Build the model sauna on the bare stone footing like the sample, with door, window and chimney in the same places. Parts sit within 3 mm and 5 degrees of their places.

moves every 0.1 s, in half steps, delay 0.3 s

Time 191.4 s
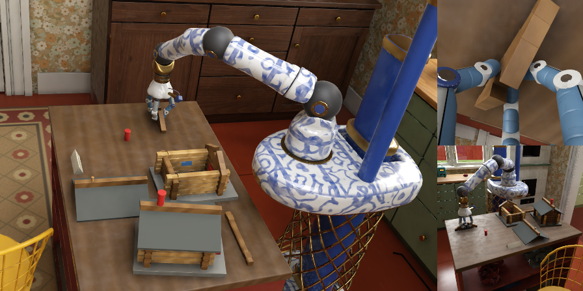C534 R493758658501600500406500466018t500479646i512509645m487509644e532653602

R506462466e498462463
R509460439501502498500
R513458416
R516454395499500496500
R519450388
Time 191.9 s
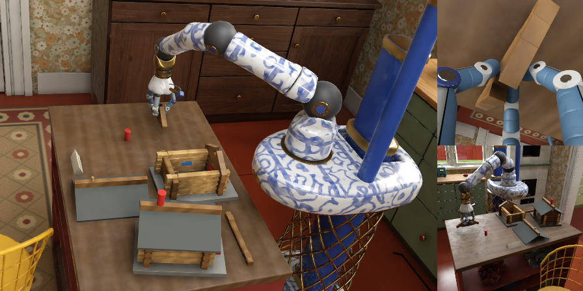C534 R493751653500600500406500466017t500479646i511509644m488509644e532647598

R519446383501500496500e524434404
R519446382501500496500e529440402
R517448381500500494500
R519450382
R520456380499500496500
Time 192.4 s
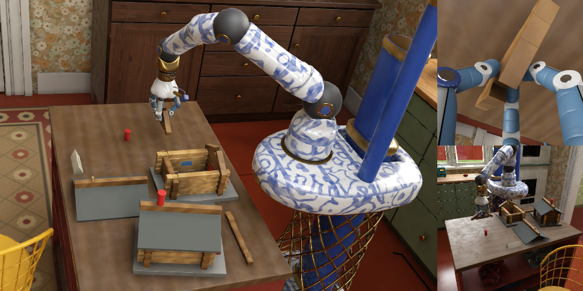C534 R498738626502600501406502466017t500479646i511509644m488509644e536629577

R521464376499500496500e550464420
R519480375500500494500
R519494375
R519504383501500496500
R516508395
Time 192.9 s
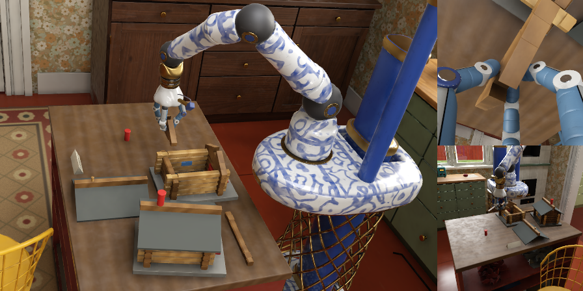C534 R504728595505600501406505466017t500479646i511509644m488509644e548616555

R513514417499500496500e518506456
R509522439e507514464
R504528465
R501528485
R501516498
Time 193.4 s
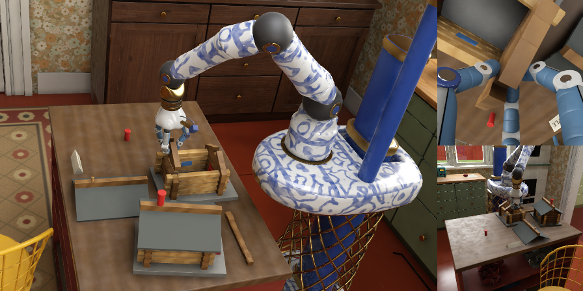C534 R508730569508600503406509466017t500479646i511509644m488509644e557614539

R500504500
hold
R500500500
hold
R502502501499500502500
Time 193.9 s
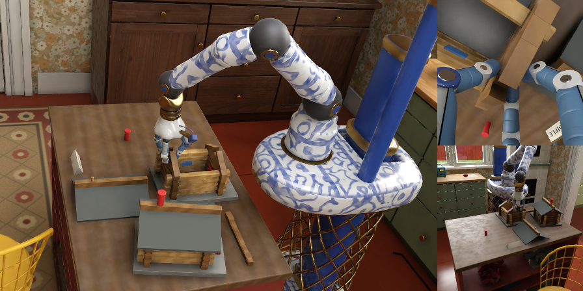C534 R509734566509600502406509466017t500479646i511509644m488509644e556617537

R502504501
R500506500
R500506500
R500504500
R500504500
R500504500
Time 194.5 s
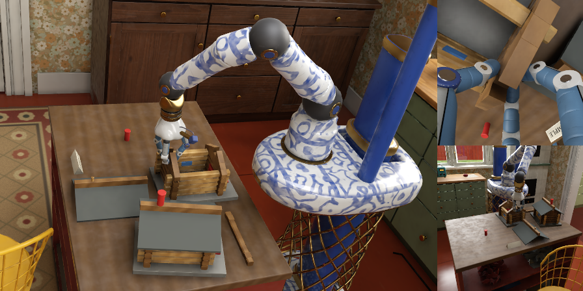C534 R509735566508600502406508466017t500479646i511509644m488509644e556617537

R500504500
hold
hold
hold
R500502500
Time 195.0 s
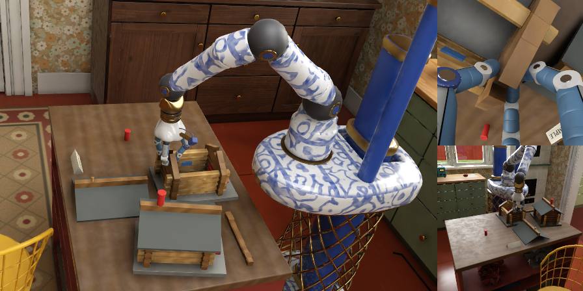C534 R509736566508600502406508466017t500479646i511509644m488509644e555617537

hold
R498502499t500505498i500497499m500498499
Rt500500499i506501501m495501501
R500500500t500497500i510503502m491503502
Rt500497501i510503503m491503503
Rt500497500i509503502m492502502
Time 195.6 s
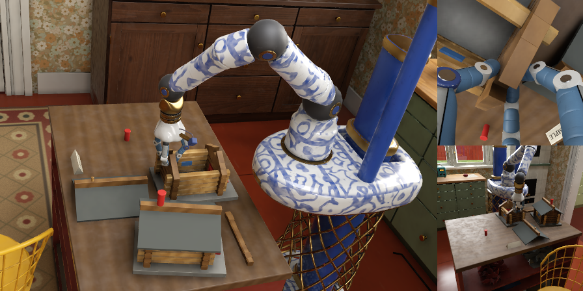C534 R509737566508600502406508466018t500479646i511509644m488509644e555618537

R500498500i503501501m497501501
R500486500
R500472500t500497500i502501500m498501500
R500466500i502501500
R501464498m498501500
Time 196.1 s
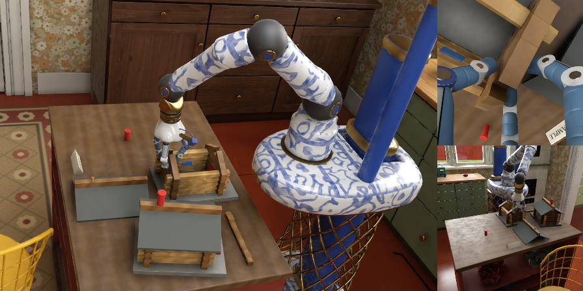C534 R509737566508600502406508466034t500475646i522513647m479512647e555618537

R506460496
R516454486
R540456466499502502500
R563464444e576456483
R582476425499502502500e588458481
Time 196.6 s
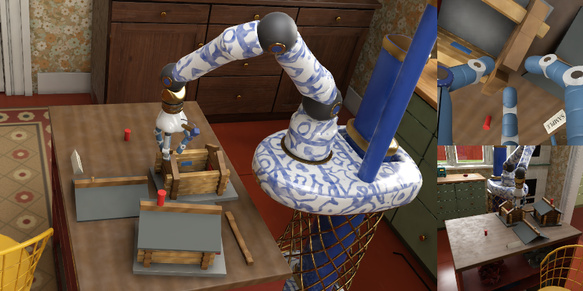C534 R509727565508600502406508466038t500472646i524513647m477513647e560613538

R591490418499502502500e590462486
R596498416499502502500e590466492
R596498416499500502500e586470497
R594498415499500502500
R594500415499502502500
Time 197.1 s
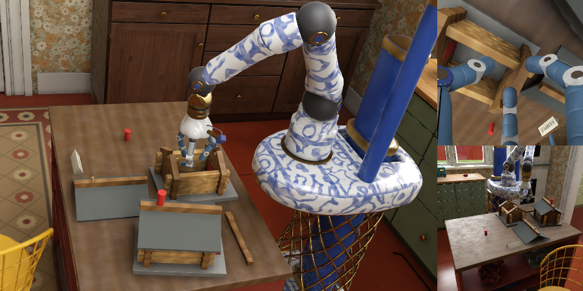C534 R528721548505600501406505468039t500472646i524514647m476513647e579602535

R594508415499502502500
R592518416497502501500
R581546427497500501500
R566576441497500501500e508534441
R542598460e475548427
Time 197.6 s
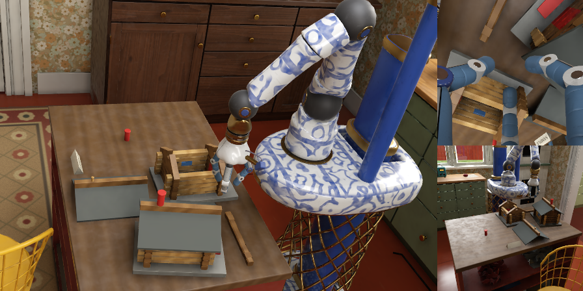C534 R553722527502600502405502469039t500472646i524514647m476513647e601596535

R523602477e446554432
R512590490498500499500
R508574495
R503556497
R501538498
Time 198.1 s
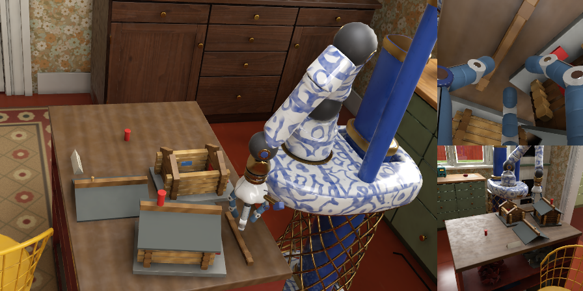C534 R566743515501600501405501469039t500472646i524514647m476513647e601605521

R500520500
hold
hold
hold
R499518497
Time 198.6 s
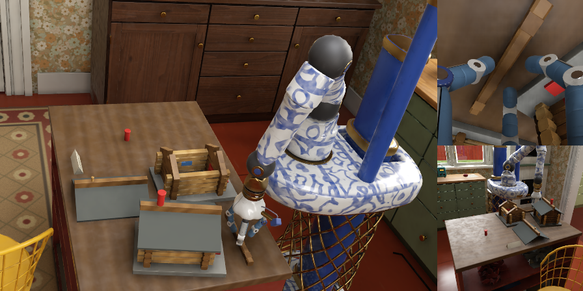C534 R567754515500600501405501469039t500472646i524514647m476513647e588613516

R499534497t500502500i497498500m503499500e455524495
R498538499t500505500i495497500m505498500e458528491
R500528500
R500514500t500505500i495497500m505497500
Rt500505500i496498500m504497500
